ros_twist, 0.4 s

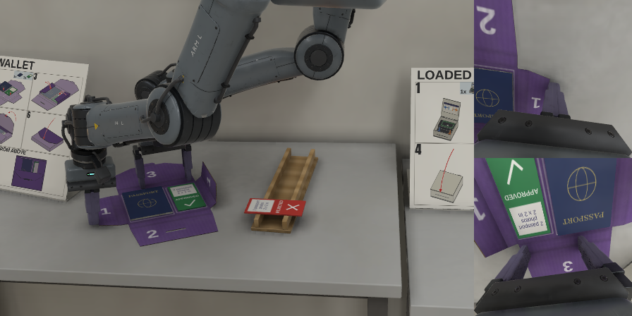R 454 -134 813, 0 0 -100, 78 63 0, 94. L 510 74 816, 6 5 -100, 78 63 8, 0. Base. Camera -360 1237 1585, 38 -82 -42, -92 -39 -6

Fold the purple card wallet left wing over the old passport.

right_twist: {linear: {x: 0.000, y: 0.000, z: 0.000}, angular: {x: 0.00, y: 0.00, z: 0.00}}
right_gripper: {position: 0.094}
left_twist: {linear: {x: 0.010, y: 0.008, z: -0.012}, angular: {x: 0.00, y: 0.00, z: 0.00}}
left_gripper: {position: 0.001}
cmd_vel: {linear: {x: 0.000, y: 0.000}, angular: {z: 0.000}}
